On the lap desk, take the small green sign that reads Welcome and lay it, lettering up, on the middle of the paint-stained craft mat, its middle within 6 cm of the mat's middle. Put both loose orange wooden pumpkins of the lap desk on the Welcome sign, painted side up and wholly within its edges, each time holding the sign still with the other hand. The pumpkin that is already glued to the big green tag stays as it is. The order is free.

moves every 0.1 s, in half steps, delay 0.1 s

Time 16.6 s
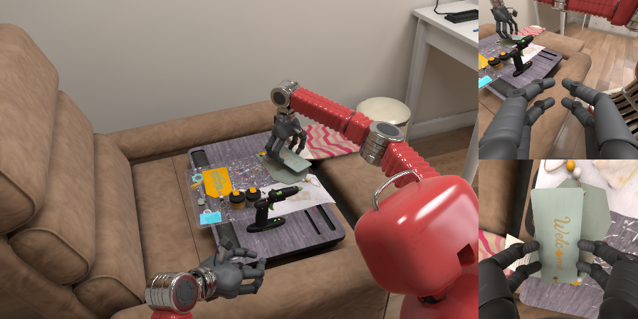C537 R524722544500600500420500440054t518466636i518536636m482536636r482465636e584677489 L494691403561550561571500429009t518513646i518487647m482487647r482513647e466715306

hold
R504478500
R506456498
R508440488
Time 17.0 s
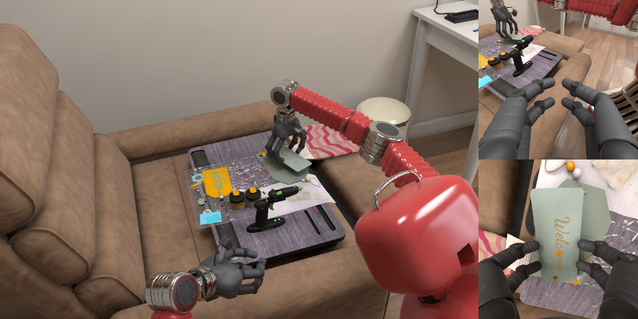C537 R525721544500600500420500440054t518466636i518536636m482536637r482465636e584676489 L494692403561550561571500429009t518513646i518487647m482487647r482513647e466715306

R510434480500502500500
R514430468500514500500
R516432454500528500500
R516436446500534500500
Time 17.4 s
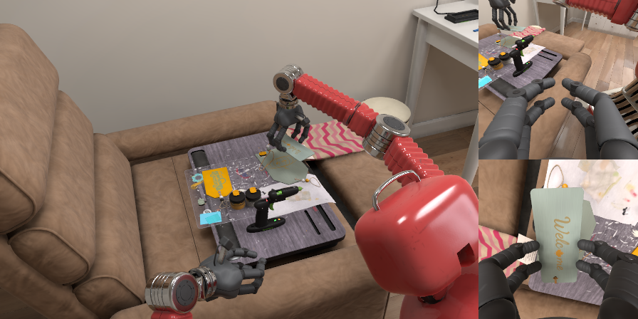C537 R527707540500600500417500444054t518466636i518536636m482536637r482465636e588671489 L494691403561550561571500429009t518513646i518487647m482487647r482513647e466715306

R516440440500536500500e540482504
R518448436498536500500e546470502
R520454432498536500500e548468500
R523460426498536500500e548474500
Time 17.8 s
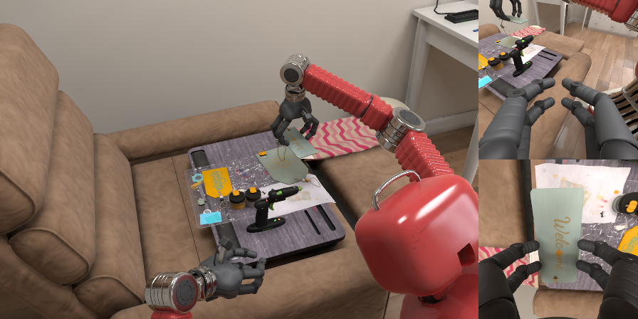C537 R530695527500600501405500468054t518466636i518536636m482536637r482465636e597667491 L494691403561550561571500429009t518513646i518487647m482487647r482513647e467715306

R525466422498536500500e544486500
R525476422498536500500e538496502
R523484422498536500500e534498498
R525488420498536500500e532498498
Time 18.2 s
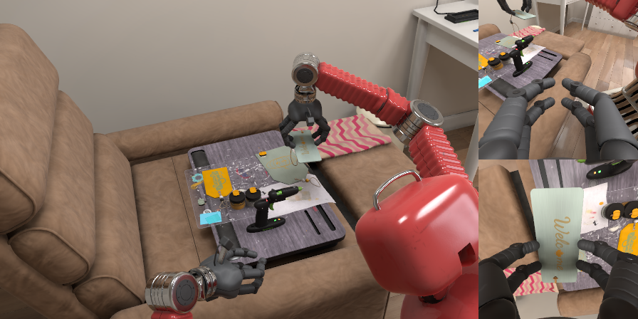C537 R535688510500600501400500495054t518466636i518536636m482536637r482465636e607664491 L494691403561550561571500429009t518513646i518487647m482487647r482513647e467714305

R527492418498536500500e532498498
R525496420496536500500
R525494420496536500500
R527496420498536500500
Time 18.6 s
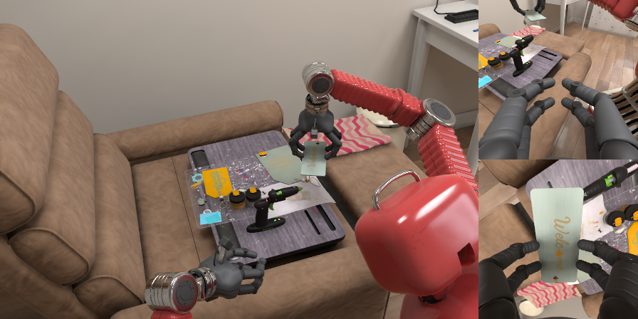C537 R541686493500600501403500522054t518466636i518536636m482536637r482465636e615663490 L494691403561550561571500429009t518513646i518487647m482487647r482513647e467714305

R525496418498536500500
R521498418498536500500
R517500416498536500500
R513502414498536500500e498488498
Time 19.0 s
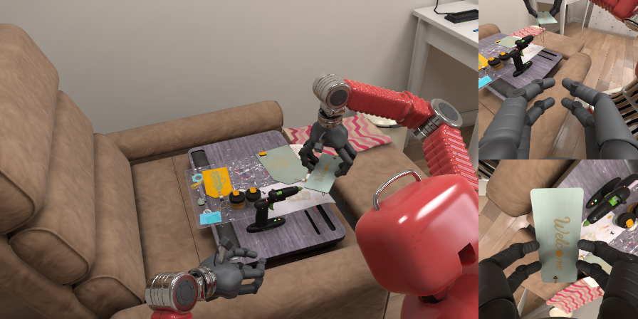C537 R546686476500600501412499548054t518466636i518536636m482536637r482465636e618663490 L494691403561550561571500429009t518513646i518487647m482487647r482513647e467715305

R507502416498536500500e488484498
R499506414498536500500
R491510418498534500500
R485512418498536500500
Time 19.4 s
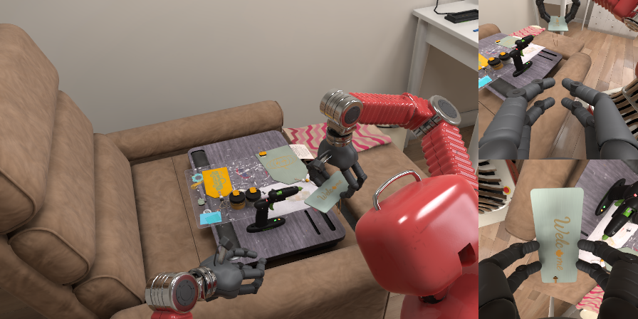C537 R547688457500600501429499570054t518466636i518536636m482536637r482465636e615660490 L494691403561550561571500429009t518513646i518487647m482487647r482513647e467715305

R483512418498536500500
R479516422498536500500
R475524424498536500500
R470532432498536500500
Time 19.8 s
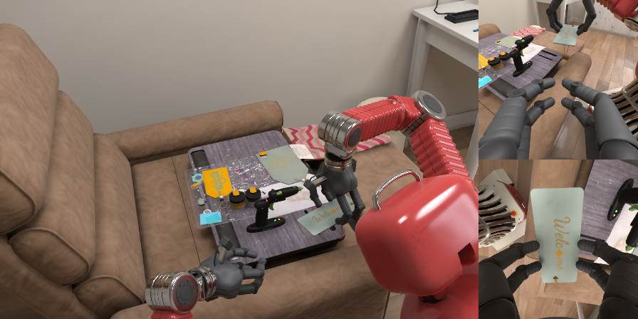C537 R543691439501600501450499587054t518466636i518536636m482536637r482465636e604655489 L494691403561550561571500429009t518513646i518487647m482487647r482513647e467715305

R466540442498534502500e444486488
R460558456498526502500
R456570470500514502500
R460572484500506500500
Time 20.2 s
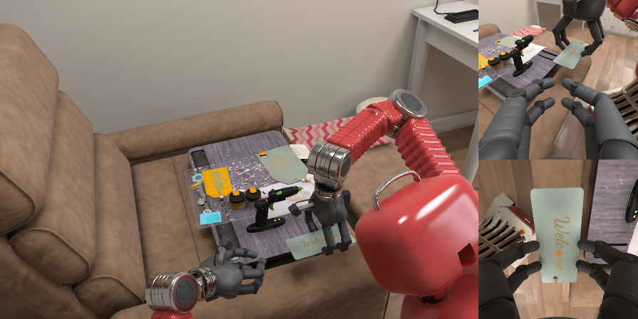C537 R536702426501600500473500596054t518466636i518536636m482536637r482465636e590653486 L494691403561550561571500429009t518513646i518487647m482487647r482513647e467715305

R464570490
R476560494498500502500
R488550496e488518500
R496536498e496514502
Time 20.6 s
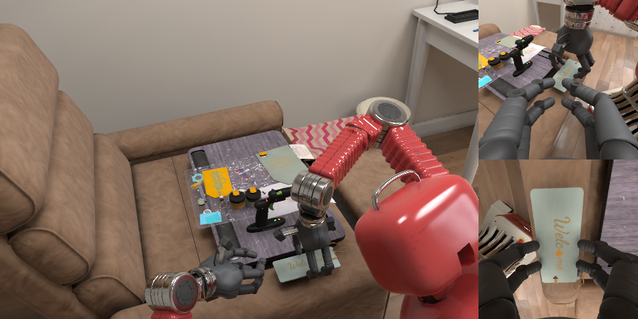C537 R528717424501600500476500597054t518466636i518536636m482536637r482465636e581659485 L494692403561550561571500429009t518513646i518487647m482487647r482513647e467715305

R498522500
R500510500
hold
hold
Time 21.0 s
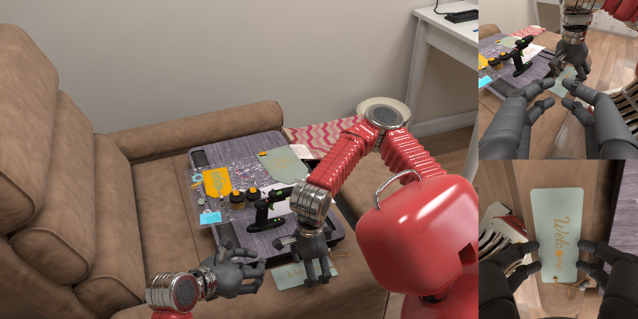C537 R527723423501600500476500597054t518466636i518536636m482536637r482465636e580662486 L494691403561550561571500429009t518513646i518487647m482487647r482513647e467714305

hold
Rt500502499i500497500m500497500r500504499
R502496500t500501500i500499500m500499500r500501500
R502492500t500499501i500501501m500501501r500499501
R500490500t500499502i500501502m500501502r500499502
R500488500t500498503i500502503m500502503r500498503
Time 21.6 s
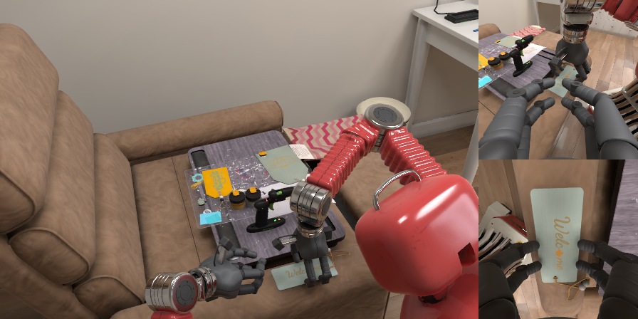C537 R527723423501600500476500597054t518465636i518536636m482536637r482465636e580661486 L494692403561550561571500429009t518513646i518487647m482487647r482513647e467715305

R500482500t500495506i500504506m500504506r500495506 L502500500
R500464500m500504504 L502518500
R500444504m500502502 L502536500
R494426520t500499500 L500542500
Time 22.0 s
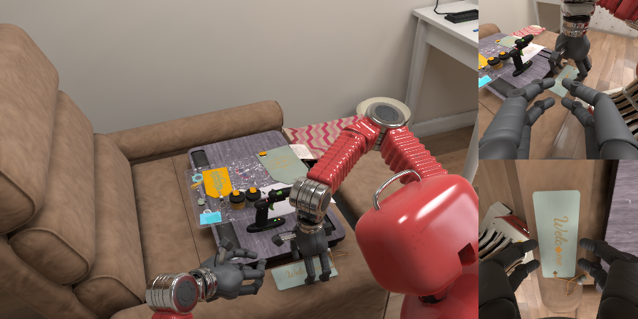C537 R527719424501600500476500597064t518460642i518541642m482541642r482460642e581660485 L494693404561550561571500429009t518513646i518487647m482487647r482513647e467716305

R488414538502502498500e520464496 L500538500
R482414552t500499500 L502520500
R478418564500502496500
R473428574500504496500
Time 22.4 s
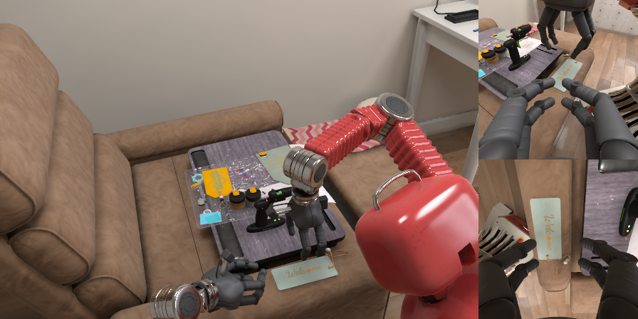C537 R524702431501600500476500597065t518459642i518541643m482541643r482459643e585653485 L494701404562550561571500429009t518513646i518487647m482487647r482513647e469720303

R471438578502504496500
R471450582 L500496498
R469460590502502498500 L500498498500502500500
R467474594502504496500e488498496
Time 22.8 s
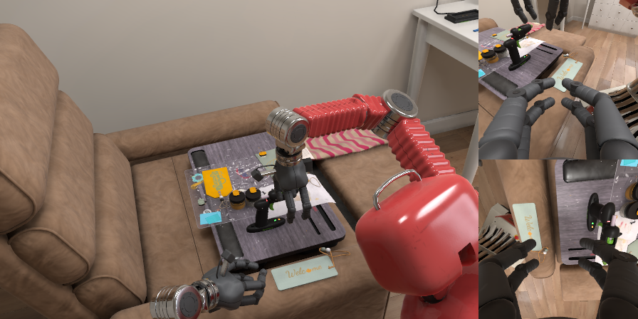C537 R518688448504600500478501598066t518459643i518541643m482541643r482459643e586651484 L494701404561550561571500429009t518513646i518487647m482487647r482513647e469720303

R465484596504504496500e484496494 L502496500
R465492596504502498500e482498494
R465496596502502498500
R465504598502504498500
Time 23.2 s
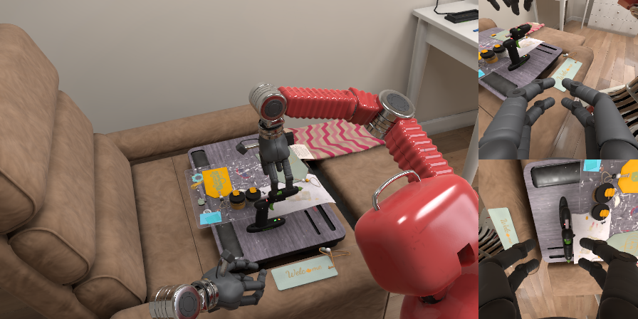C537 R510684470507600500481501598066t518459643i518541643m482541643r482459643e583651483 L494701404562550561570500429009t518513646i518487647m482487647r482513647e469720303

R465514594504504498500
R469532588504504498500
R471556576504502496500
R480576556504502498500e478530502
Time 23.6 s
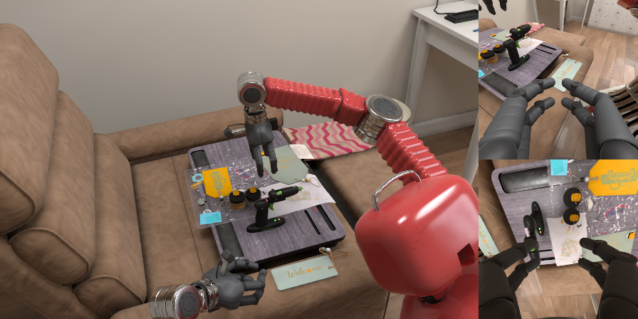C537 R503688490509600500484501599066t518459643i518541643m482541643r482459643e576653482 L494701404562550561570500429009t518513646i518487647m482487647r482513647e469720303

R486584534e492536508
R494574518e500532510
R498556508
R500530502
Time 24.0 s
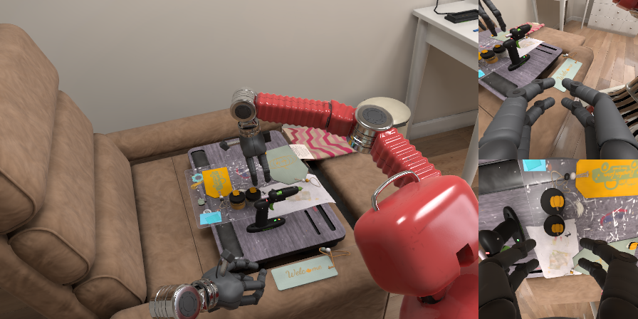C537 R500705499511599501485501599066t518459643i518541643m482541643r482459643e573660482 L494701404562550561570500429009t518513646i518487647m482487647r482513647e469720303

R500510502
R502496500500500500500
hold
R500498498t500502498i500499498m500498498r500502498 L504500502
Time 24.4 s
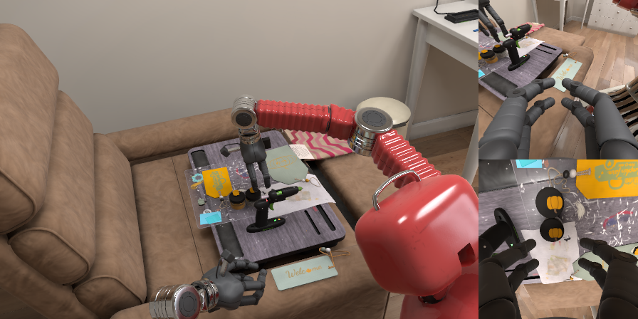C537 R500709500511599502485500599066t518459643i518541643m482541643r482459643e573662483 L494701404562550561570500429009t518513646i518487647m482487647r482513647e469720303

R500502498t500505493i500495493m500495493r500505493 L518510518
R500508498500502500500t500508489i500492489m500492489r500508489 L538520534
R500512498t500510491i500491491m500491491r500509491 L554530550
R500512496i500491495 L558536556
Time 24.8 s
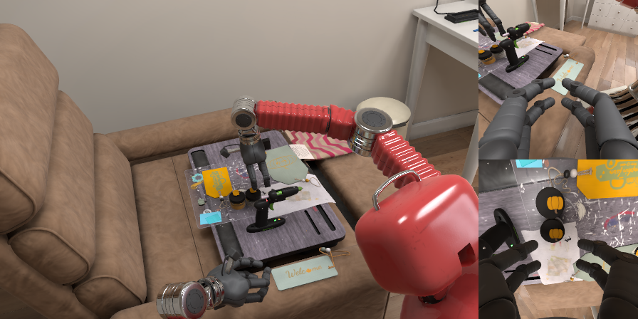C537 R499711500511599501485500599054t518465636i518535636m482535636r482465636e573663483 L498704408562550560570499429009t518513646i518487647m482487647r482513647e470722306

R500512496t500505498i500497498 L554542548
R500514496500502500500t500503499i500497499m500496499r500504499 L542544536502498500500
R500514498t500499503i500495498m500495498r500505498 L522538520
R500514498t500502502i500485495m500485495r500515495 L510532508
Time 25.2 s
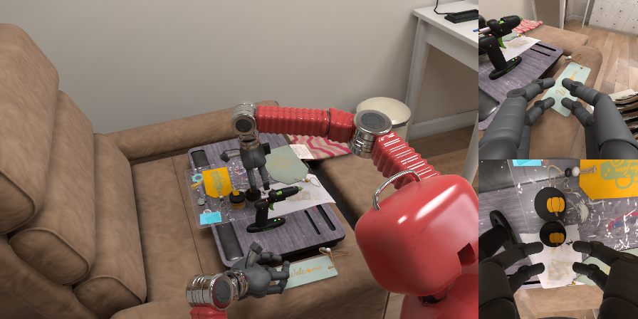C537 R499714499511599501486500599039t518473631i518528631m482529631r482471631e573664483 L509713418562550561570500429009t518513646i518487647m482487647r482513647e474727313

R500512498t500502499i500499500m500499500r500501500 L502516500
R502510498i500504502m500503502 L500504498
R502510500 L500504498498500502500
R500508500r500497501 Lm500500499
